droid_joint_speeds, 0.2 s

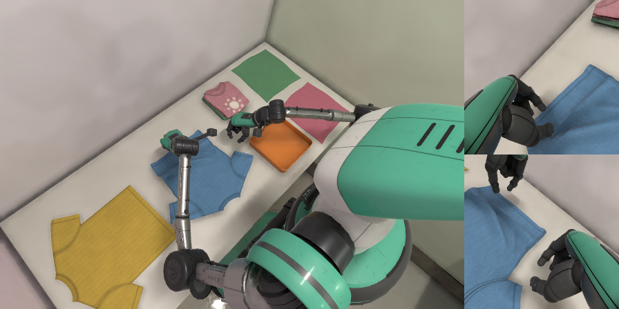R joints 27 49 -41 122 36 -64 42, 444 -114 98, -5 19 -98, 97 25 0, 10, tips 15 29 124, 15 65 125, 7 44 74, -10 40 66, -22 39 59. L joints 41 25 -44 97 25 -74 32, 550 73 96, -2 -2 -100, -97 23 2, 11, tips 15 -28 125, 16 -65 126, 6 -44 74, -10 -40 66, -21 -39 59. Torso joints 277. Base. Camera 140 344 992, 26 -39 -88, -71 -69 10

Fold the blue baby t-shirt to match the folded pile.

[-0.16, 0.27, 0.06, 0.19, 0.15, 0.20, -0.16, 0.89, 0.000, 0.000, 0.000, 0.000, 0.000, 0.000, 0.000, 0.000, 0.000, 0.000, 0.000, 0.000, 0.000, 0.000, 0.000, 0.22, -0.33, -0.20, -0.30, -0.19, -0.10, -0.04, 0.88, 0.000, 0.000, 0.000, 0.000, 0.000, 0.000, 0.000, 0.000, 0.000, 0.000, 0.000, 0.000, 0.000, 0.000, 0.000, 0.000, 0.000, 0.000, 0.00]
